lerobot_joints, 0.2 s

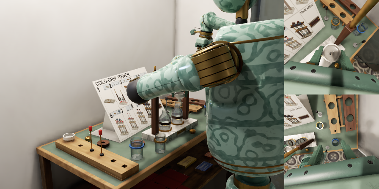R joints 78 85 -51 109 133 -123 66, 422 -466 310, 17 0 -98, 0 -100 0, 54. L joints 75 -4 -83 98 68 -85 64, 408 -208 181, 31 -53 -79, -86 -50 0, 49. Torso joints 302. Base. Camera -215 984 564, 55 -79 -27, -82 -57 -2
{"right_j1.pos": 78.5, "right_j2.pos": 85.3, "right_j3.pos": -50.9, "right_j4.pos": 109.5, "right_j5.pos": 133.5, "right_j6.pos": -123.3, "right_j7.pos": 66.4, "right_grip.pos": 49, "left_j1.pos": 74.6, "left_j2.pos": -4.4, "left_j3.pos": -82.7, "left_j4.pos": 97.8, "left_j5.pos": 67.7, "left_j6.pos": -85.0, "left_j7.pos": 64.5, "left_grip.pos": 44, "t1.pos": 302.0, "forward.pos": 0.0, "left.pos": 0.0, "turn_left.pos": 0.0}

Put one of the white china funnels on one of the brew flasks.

{"right_j1.pos": 78.5, "right_j2.pos": 85.4, "right_j3.pos": -50.9, "right_j4.pos": 109.5, "right_j5.pos": 133.5, "right_j6.pos": -123.2, "right_j7.pos": 66.4, "right_grip.pos": 49, "left_j1.pos": 72.7, "left_j2.pos": -5.1, "left_j3.pos": -83.2, "left_j4.pos": 94.8, "left_j5.pos": 63.2, "left_j6.pos": -80.9, "left_j7.pos": 62.0, "left_grip.pos": 35, "t1.pos": 302.1, "forward.pos": -0.1, "left.pos": -0.2, "turn_left.pos": 0.0}
